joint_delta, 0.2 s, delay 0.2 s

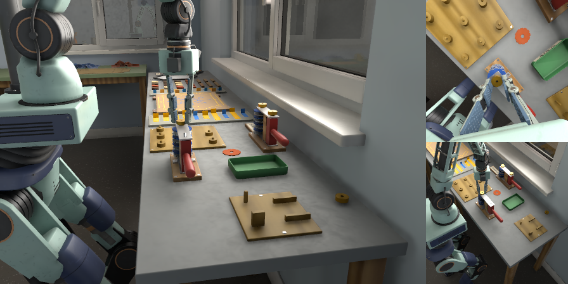R joints 3 16 26 136 -14 30 -32, 332 114 131, -1 0 -100, 91 -41 -1, 28. Torso joints 335. Base. Camera 268 -857 384, 15 93 -33, 99 -16 -1

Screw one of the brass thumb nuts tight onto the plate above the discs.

R421493415498548496829490 B500500500
